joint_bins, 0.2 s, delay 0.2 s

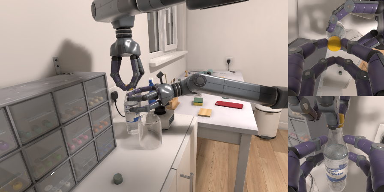R joints 3 3 -20 103 32 -26 63, 757 -2 155, 83 54 -14, 55 -84 0, 32, tips 22 -26 175, 22 26 175, -22 36 175, -22 -36 175. L joints 87 9 -82 43 -101 96 -135, 754 18 228, -2 7 -100, -98 -22 0, 23, tips 24 17 176, 22 -25 176, -22 -7 174, -22 6 174. Torso joints 689. Camera 408 547 390, 44 -84 -32, -89 -44 -7

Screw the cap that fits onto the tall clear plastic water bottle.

128 128 128 128 128 128 128 29 128 128 128 128 128 128 128 128 128 128 128 128 128 128 128 128 128 128 128 40 129 140 132 128 111 133 128 115 134 128 141 134 128
